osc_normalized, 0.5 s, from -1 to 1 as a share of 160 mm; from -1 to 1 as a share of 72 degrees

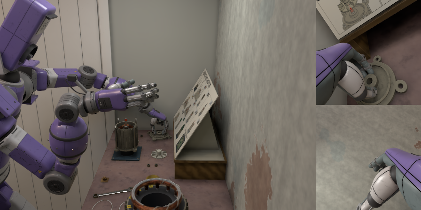R 545 -237 489, 83 53 17, 52 -85 10, 96, tips 15 -12 123, 21 106 124, 4 106 125, -13 107 122. L 650 402 28, 0 0 -100, -100 -7 0, 26, tips 14 -25 124, 24 -65 126, 6 -66 125, -10 -41 58. Base. Camera 525 -1099 747, 7 93 -35, 100 -8 0

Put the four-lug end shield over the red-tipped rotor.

[0.000, 0.000, 0.000, 0.000, 0.000, 0.000, -1.00, 0.000, 0.000, 0.000, 0.000, 0.000, 0.000, 0.000, 0.000, 0.000, 0.000, 0.000, 0.000, -0.012, -0.012, 0.406, -0.004, 0.006, 0.045, 0.76, 0.000, 0.000, 0.000, 0.000, 0.000, 0.000, 0.000, 0.000, 0.000, 0.000, -0.005, -0.010, 0.000, 0.000, 0.000]
